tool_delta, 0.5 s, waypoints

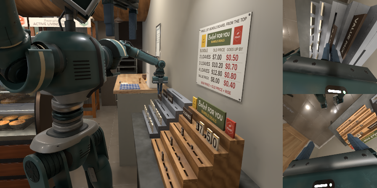R -52 -55 532, 0 100 0, 42 0 91, 110. L 135 285 1336, 0 100 0, 100 0 9, 5. Base. Camera 1288, 0 22 98, 100 0 0

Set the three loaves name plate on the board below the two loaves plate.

R500500500 L303497498495498500495
